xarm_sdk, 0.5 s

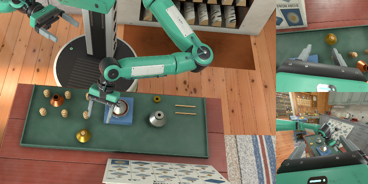R 409 38 317, 35 93 -7, 91 -32 25, 110. L 619 220 104, 57 -7 -82, -12 -99 0, 67. Base. Camera 1094 403 1233, -48 -5 -88, -22 97 7
right.set_servo_cartesian([408.9, 38.3, 316.8, 106.0, -74.9, 143.9])
right.set_gripper_position(850)
left.set_servo_cartesian([618.8, 220.3, 103.6, -179.9, -35.3, -6.7])
left.set_gripper_position(521)
base.move(0.0, 0.0, 0.0)

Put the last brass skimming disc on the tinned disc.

right.set_servo_cartesian([408.5, 37.9, 316.9, 106.1, -74.9, 143.8])
left.set_servo_cartesian([682.0, 170.9, 71.1, -180.0, -36.9, -7.1])
base.move(-0.2, 0.0, 0.0)
